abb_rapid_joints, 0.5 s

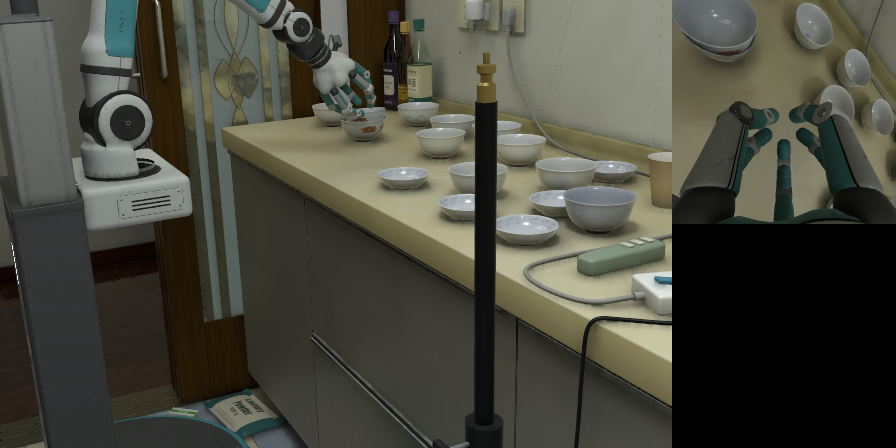R joints -9 2 124 1 11 107, 625 87 387, 66 10 -74, -9 -97 -21, 32, tips 0 -24 147, 23 -8 146, 14 19 146, -15 20 146, -22 -7 146. Torso joints 564. Base. Camera -220 -1626 695, 39 87 -30, 91 -42 -5
MoveAbsJ [-8.6,2.3,124.1,0.9,11.3,107.4], vmax, fine, tool0;
g_MoveTo 32.1;
Set_thumb [0.0,-23.5,146.6];
Set_index [22.9,-7.7,146.3];
Set_middle [14.3,19.2,146.5];
Set_ring [-14.6,19.9,146.2];
Set_little [-22.4,-7.3,146.5];
Set_torso [563.9];
Set_base [0.0,0.0,0.0];

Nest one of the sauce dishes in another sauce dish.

MoveAbsJ [3.9,-3.7,135.1,-3.1,-0.1,111.4], vmax, fine, tool0;
g_MoveTo 32.9;
Set_thumb [0.0,-23.9,146.8];
Set_index [23.2,-8.0,146.4];
Set_middle [14.8,19.5,146.8];
Set_ring [-14.4,19.5,145.7];
Set_little [-22.9,-7.5,146.8];
